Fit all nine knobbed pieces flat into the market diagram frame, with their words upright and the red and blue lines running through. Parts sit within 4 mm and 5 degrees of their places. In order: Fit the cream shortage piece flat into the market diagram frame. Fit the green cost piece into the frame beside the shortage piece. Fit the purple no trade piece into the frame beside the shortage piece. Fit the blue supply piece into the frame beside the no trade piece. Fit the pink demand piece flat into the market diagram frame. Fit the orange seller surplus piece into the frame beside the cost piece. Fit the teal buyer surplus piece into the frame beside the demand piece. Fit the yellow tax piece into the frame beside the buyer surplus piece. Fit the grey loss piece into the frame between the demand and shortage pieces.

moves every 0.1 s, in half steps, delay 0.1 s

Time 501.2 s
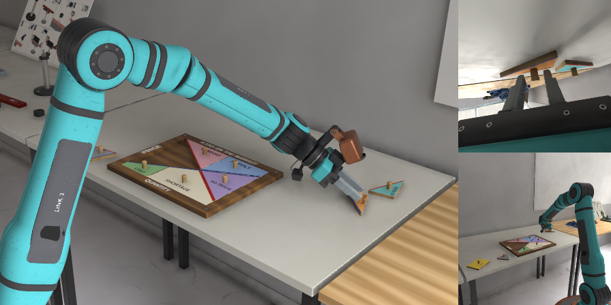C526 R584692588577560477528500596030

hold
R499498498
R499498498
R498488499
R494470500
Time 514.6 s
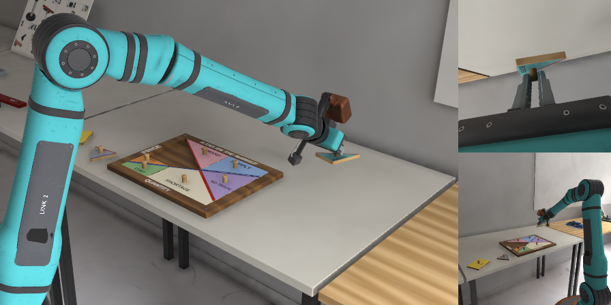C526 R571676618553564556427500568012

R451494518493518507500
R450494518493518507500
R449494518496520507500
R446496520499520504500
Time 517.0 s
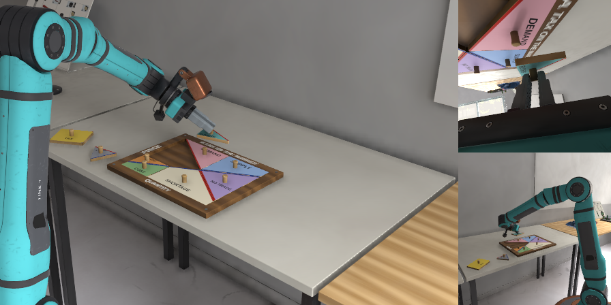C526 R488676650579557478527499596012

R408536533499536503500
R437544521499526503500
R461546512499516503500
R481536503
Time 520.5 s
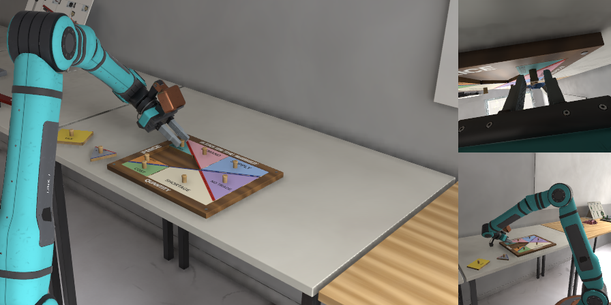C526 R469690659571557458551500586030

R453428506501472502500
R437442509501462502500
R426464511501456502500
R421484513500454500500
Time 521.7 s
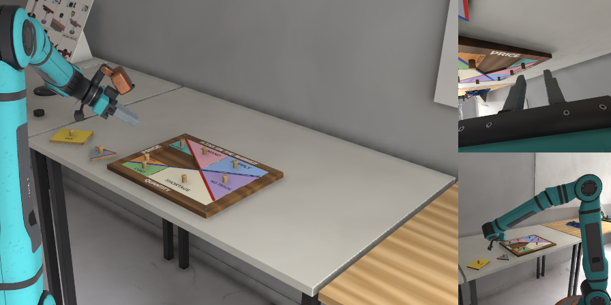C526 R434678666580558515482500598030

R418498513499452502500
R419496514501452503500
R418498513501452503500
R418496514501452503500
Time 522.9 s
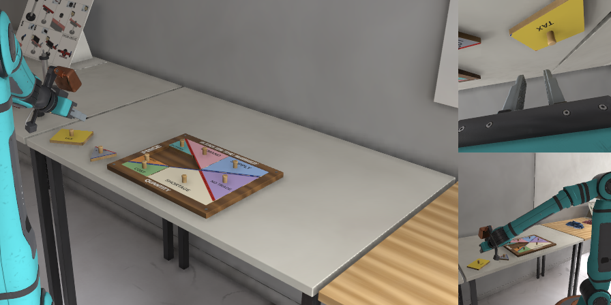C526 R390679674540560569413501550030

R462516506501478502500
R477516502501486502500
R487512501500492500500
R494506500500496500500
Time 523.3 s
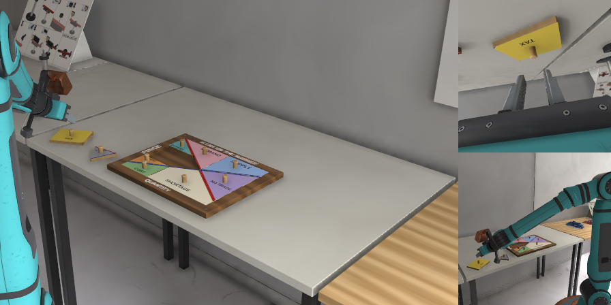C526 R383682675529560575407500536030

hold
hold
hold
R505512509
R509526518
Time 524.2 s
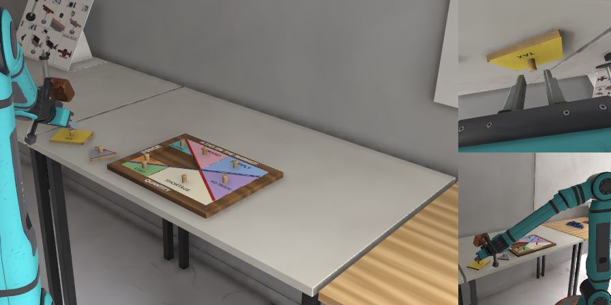C526 R384689679528560575406500535030

R501512497
hold
hold
R499498498
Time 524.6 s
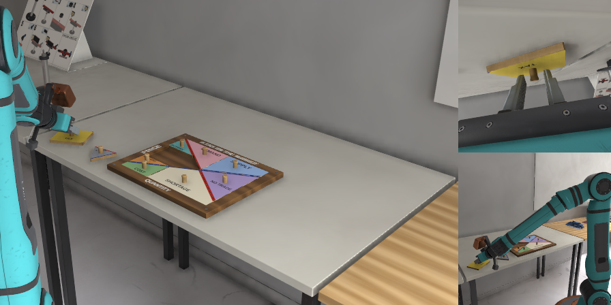C526 R384692679528560575406500535030

R499498498503500501469
hold
R499498498500500500500
hold
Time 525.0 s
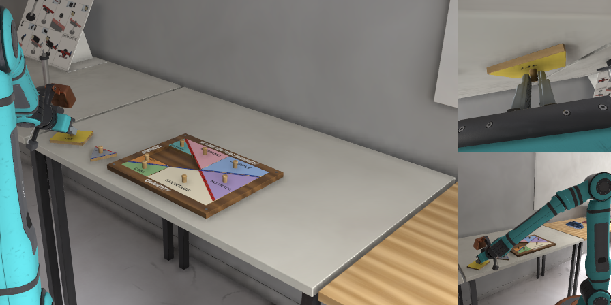C526 R384692679528559576406499535013

R499494498
R503478497
R509458495500502500500
R525436487500504500500
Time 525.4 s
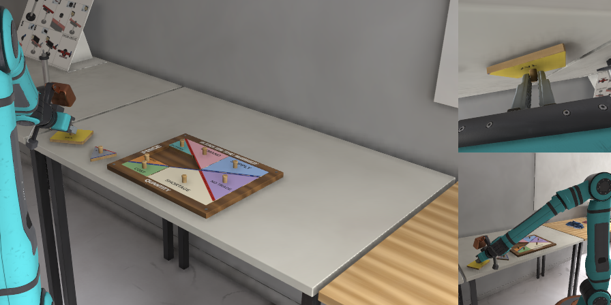C526 R384691679528560575406500535012

R543422478500510500500
R570426465498514501500
R594442454498520501500
R613466448498524501500
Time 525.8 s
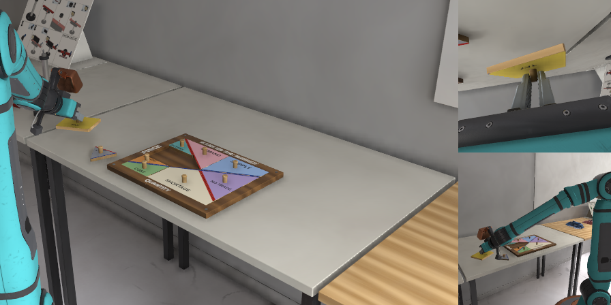C526 R393679675532561573409500540012

R617484444500526500500
R620494444499526498500
R621498442501526497500
R622498443499526498500
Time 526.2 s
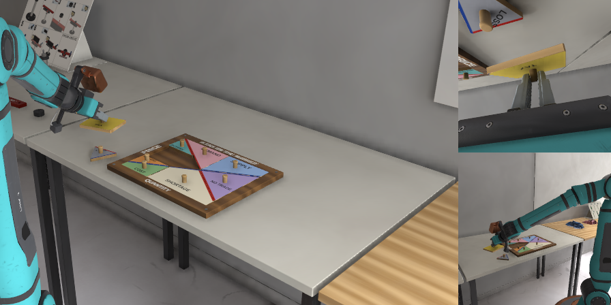C526 R413676666542561567415499553012

R622498441502526499500
R623498442500526500500
R622498441500526497500
R620502441500526497500
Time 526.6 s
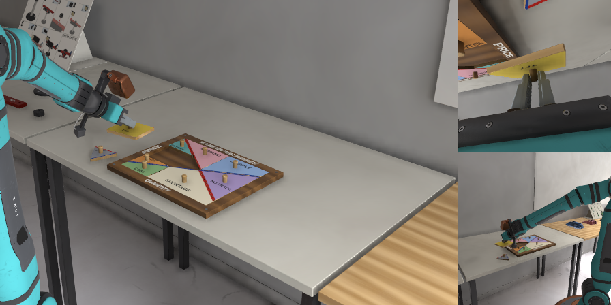C526 R435676656552561560425499566012

R618510442500526497500
R603524451500524497500
R584536458500520497500
R556542473
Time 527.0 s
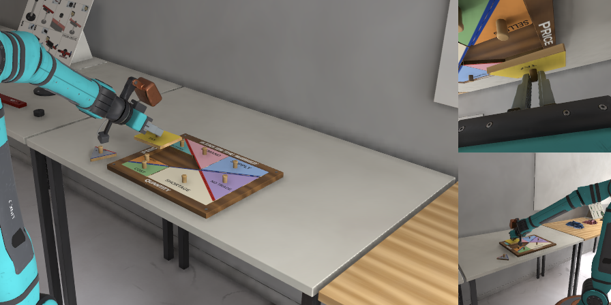C526 R455679647560561552435500576012

R535540483501508498500
R515530491
R507520495
R501510496
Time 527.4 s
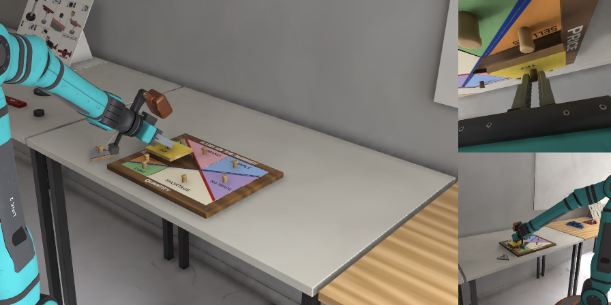C526 R461686644563560549438500579012

hold
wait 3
R498498499
R498500499501502498500
R498502499
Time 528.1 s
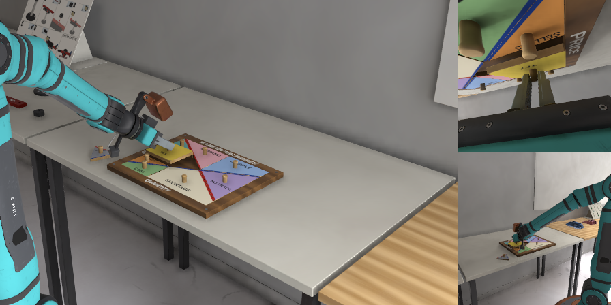C526 R461687644563560549439500579012

R500504497
R500506497500500500500
R500508497
R498508499
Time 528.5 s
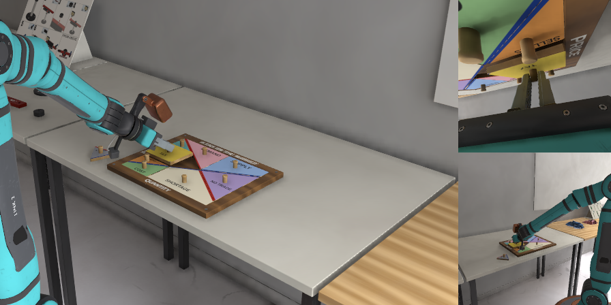C526 R461688644564559549439500579012

R498508499
R497506500
R497506500
hold
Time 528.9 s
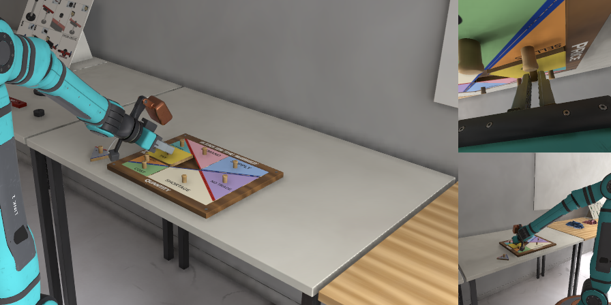C526 R461690644564559549439500579012

R498502499500500500517
hold
R498500499
hold
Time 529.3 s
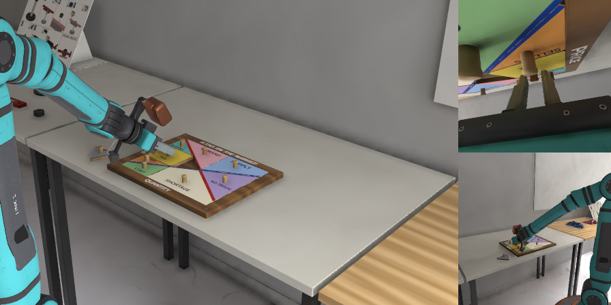C526 R461691644564560549439500579029

hold
hold
R497480498
R491462498500498500500
R473440499499492502500
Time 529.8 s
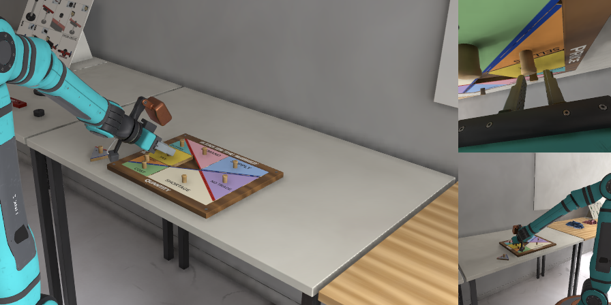C526 R460690644564560549439500579029

R452430500499486502500
R422438502498476503500
R398458501496470505500
R381478504495464506500
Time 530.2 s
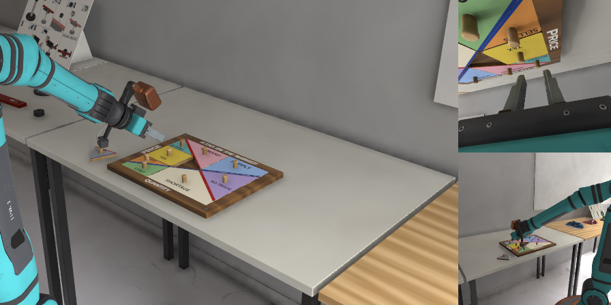C526 R451679645558561554432501573029

R376490504494462506500
R374500504496462504500
R374504504497462505500
R386510503498466504500
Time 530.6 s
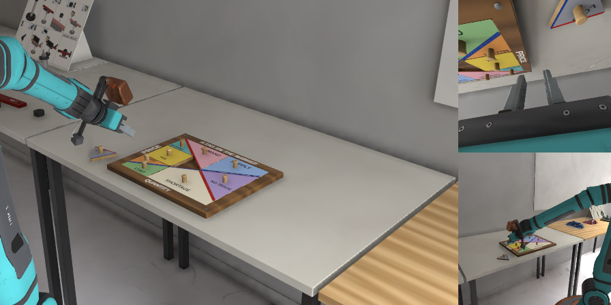C526 R429678646544564563417501556029

R402514503499470503500
R425520501501478502500
R445522502501484502500
R467518500501490502500
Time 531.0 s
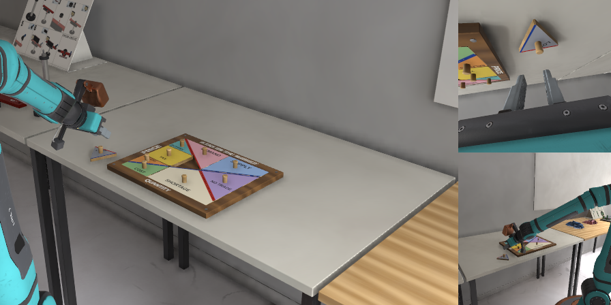C526 R413680646532565569409500542029

R482512499
R495506498500496500500
hold
R499500498
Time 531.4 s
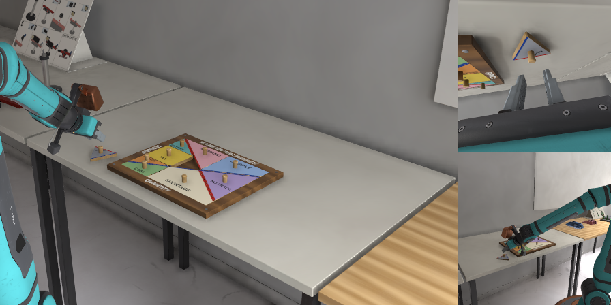C526 R410683647529565570408500539029

hold
hold
R504514509
R508530520500502500500
R509542522
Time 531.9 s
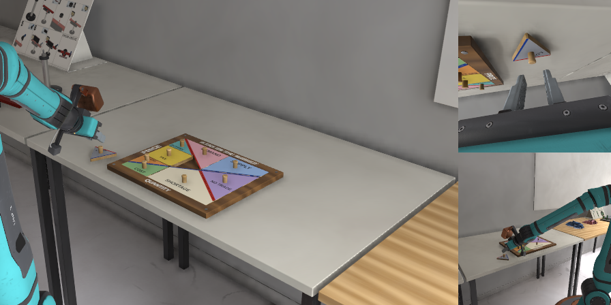C526 R410684648529565570408500538029

R505540513
R502530504
R500520500
R500510500
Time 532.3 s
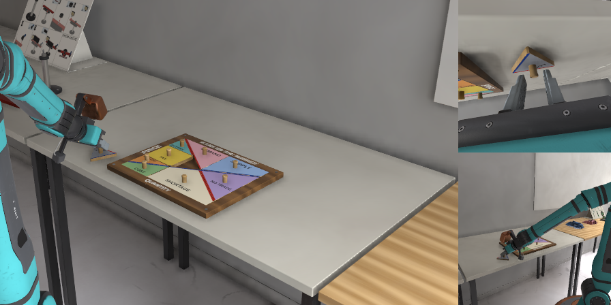C526 R411691650530565570408500539029

R499504498
hold
hold
hold
R499498498500500500470
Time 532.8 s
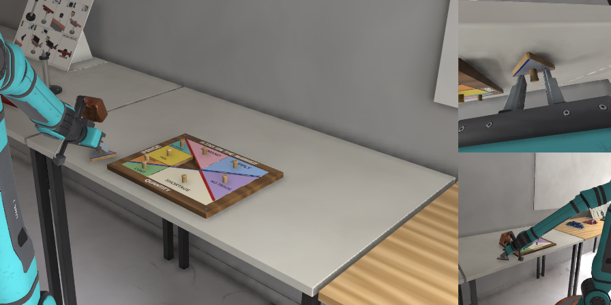C526 R411692650530565570408500539029

hold
hold
hold
R501488497
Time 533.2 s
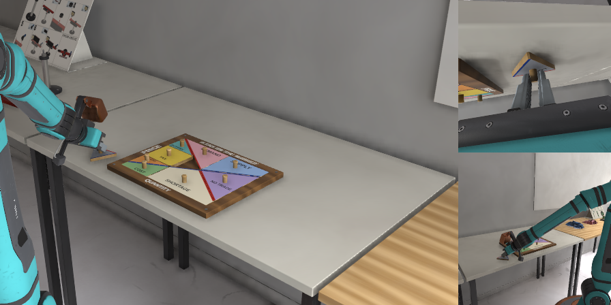C526 R411693650530565570408500539012

R501474497
R511452495500504500500
R524432490500508500500
R549424483498516501500
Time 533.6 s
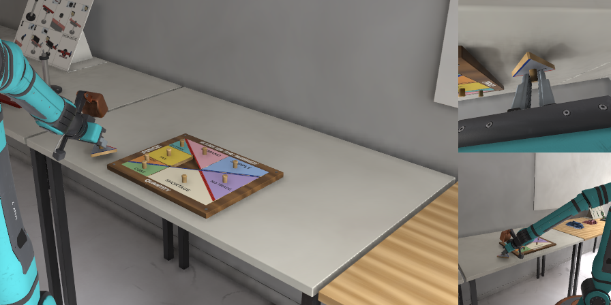C526 R412687650530565569408500540012

R576430475498526501500
R600450468500534500500
R612472464502540499500
R619488462501542497500
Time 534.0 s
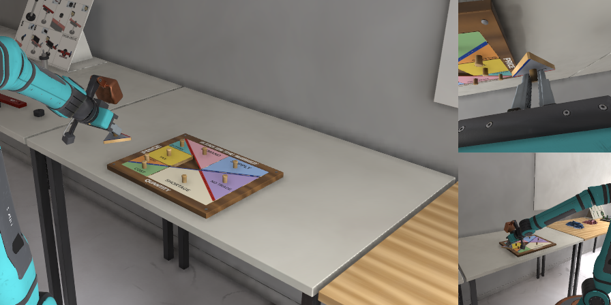C526 R426677646540566564416499554012

R621496461501544497500
R622498461500544497500
R620498461500544497500
R620500461500542497500
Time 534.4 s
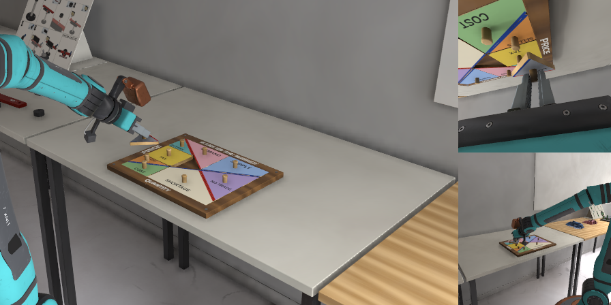C526 R447676640555566552432499573012

R621506462500542497500
R611516464500540497500
R593532469499534497500
R567542477499524497500
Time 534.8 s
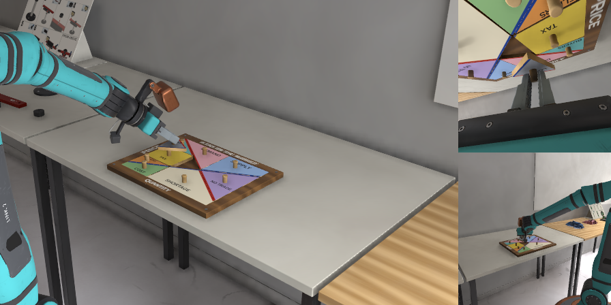C526 R468678633566565537452500587012

R542544484501516498500
R520536490
R509524495500504500500
R503512497
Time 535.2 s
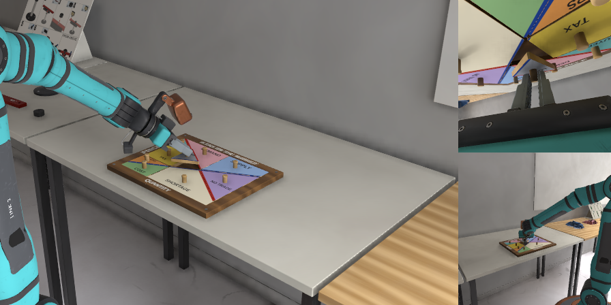C526 R475686631570565531460500592012

R501506498
hold
hold
hold
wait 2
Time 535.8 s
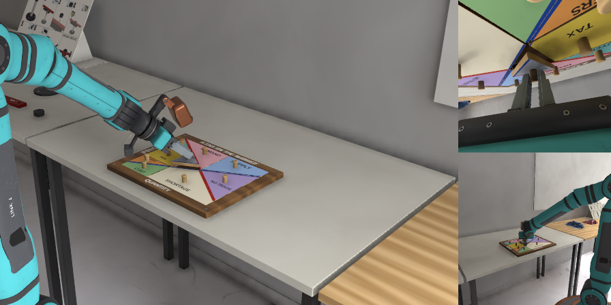C526 R475687631570565530460500592012

R499500497
R499502497
R499504497
R498506499
R499508497
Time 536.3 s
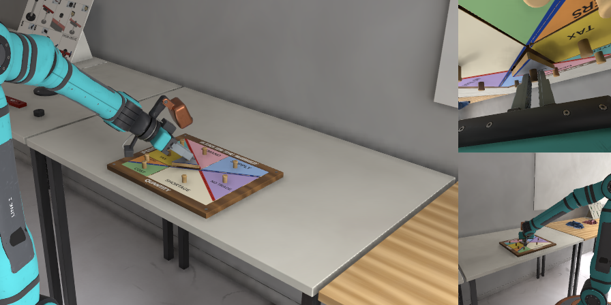C526 R475688631570565530460500592012

R499510497
R499508497
R501506498
R500504500
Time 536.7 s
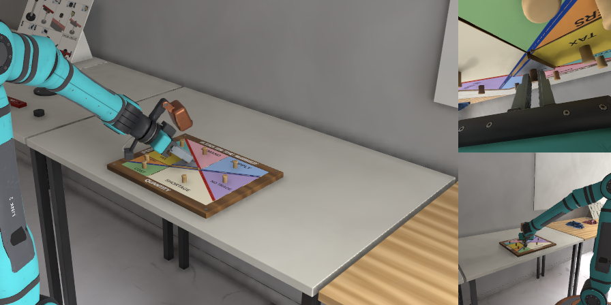C526 R475690631570565530460500592012

R499504497
R499502497500500500518
R499500497
hold
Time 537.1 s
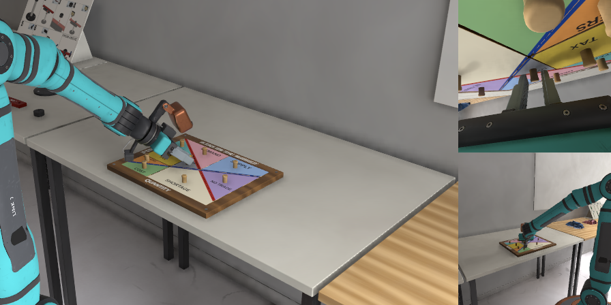C526 R475691631570565530460500592030

hold
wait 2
R499482497
R497462497
R490436493
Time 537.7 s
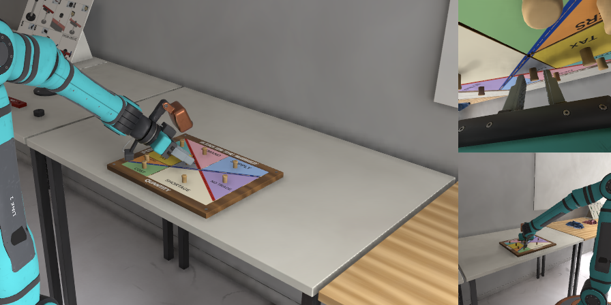C526 R475690631570565530460500592030

R481418489
R465406485
R450404478
R436412472
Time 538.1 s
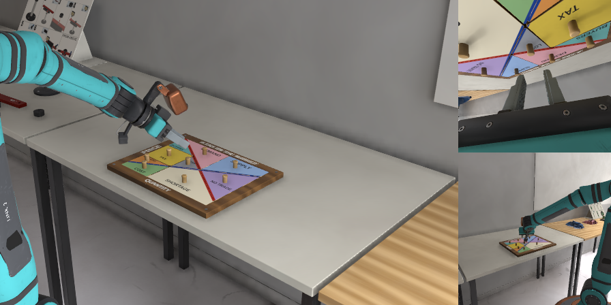C526 R471676629570565530460500592030

R427422466
R424442465
R427460466
R440478474
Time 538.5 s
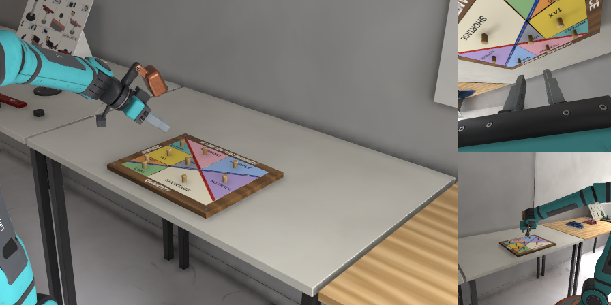C526 R459663624570565530460500592030

R452488479
R469494486
R481496489
hold
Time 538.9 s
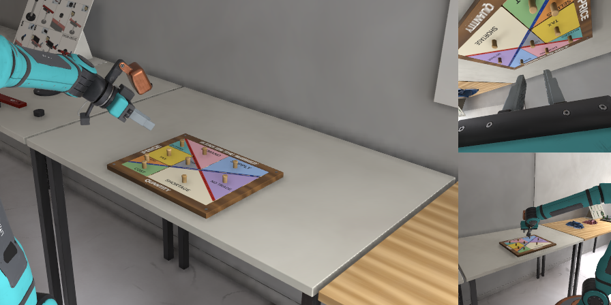C526 R451661620570565530460500592030

R494498498
hold
R498498499
hold
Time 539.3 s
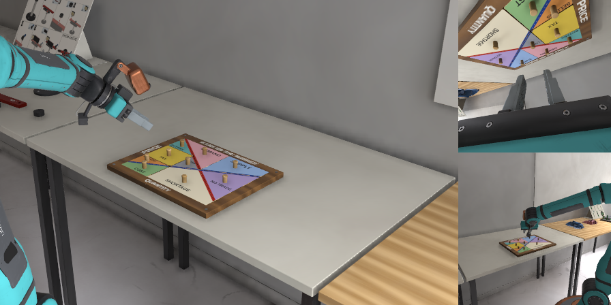C526 R450661620570565530460500592030

hold
hold
hold
hold
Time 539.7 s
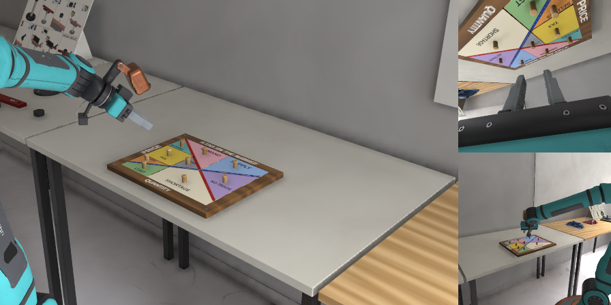C526 R450661620570565530460500592030

hold
hold
hold
hold
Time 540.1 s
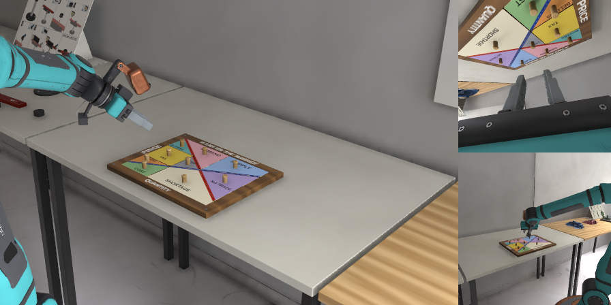C526 R450661620570565530460500592030

done
